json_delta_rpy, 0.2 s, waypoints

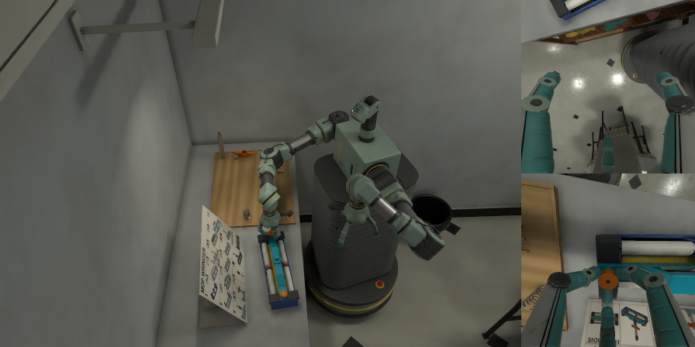R 499 94 89, 0 -1 -100, 63 78 -1, 25, tips 0 -20 146, 17 10 146, -18 9 146. L 253 361 329, 0 0 -100, 0 -100 0, 142, tips 0 82 147, 71 -41 147, -71 -41 147. Base. Camera 813 1202 1624, -18 -68 -71, -95 31 -6

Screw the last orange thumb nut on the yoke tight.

{"right": {"position": {"x": 0.8, "y": -0.4, "z": -0.1}, "rotation": {"roll": 0.4, "pitch": 0.4, "yaw": 49.0}, "grip": 0.24, "thumb": {"thumb_x": 0.0, "thumb_y": -5.0, "thumb_z": 0.0}, "index": {"index_x": 5.1, "index_y": 3.0, "index_z": 0.1}, "middle": {"middle_x": -4.7, "middle_y": 4.0, "middle_z": 0.0}}, "left": {"position": {"x": 0.0, "y": -0.4, "z": 0.0}, "rotation": {"roll": 0.0, "pitch": -0.1, "yaw": 0.0}}, "base": {"forward": 0.0, "left": -0.1, "turn_left": 0.0}}
